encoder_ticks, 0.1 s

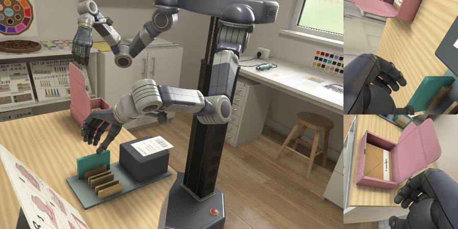R joints 55 47 -33 101 70 -112 -45, 441 -285 1013, 6 -3 -100, 48 87 0, 21, tips 15 29 124, 21 65 125, 4 65 125, -12 65 122, -27 68 109. L joints 32 54 -30 59 67 -87 -107, 631 236 927, 49 -5 -87, 12 99 1, 33, tips 15 -23 125, 21 -71 125, 4 -71 125, -13 -71 122, -27 -73 110. Torso joints 585. Base. Camera 933 900 1389, -59 -68 -43, -78 61 10
2675,2587,1670,3200,2848,779,1535,21,15,29,124,21,65,125,4,65,125,-12,65,122,-27,68,109,2412,2657,1702,2717,2810,1060,829,33,15,-23,125,21,-71,125,4,-71,125,-13,-71,122,-27,-73,110,585,0,0,2048

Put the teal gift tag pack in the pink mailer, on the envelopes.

2675,2587,1670,3200,2848,779,1535,20,15,29,125,21,64,125,4,65,125,-12,65,122,-27,68,109,2412,2652,1702,2713,2808,1065,822,33,15,-22,125,21,-71,125,4,-71,125,-12,-71,122,-27,-73,110,585,0,0,2048
